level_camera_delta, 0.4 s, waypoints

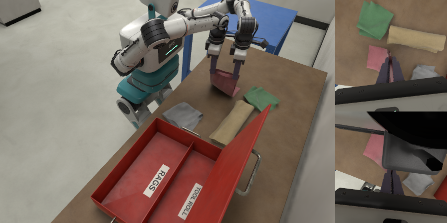R 225 718 875, 6 100 1, -32 3 -95, 3. L 328 719 837, 6 100 0, -31 2 -95, 10. Base. Camera 904, 0 76 65, 100 -1 0

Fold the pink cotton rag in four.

R515459505495470496502 L523459535496470496496 B500500500
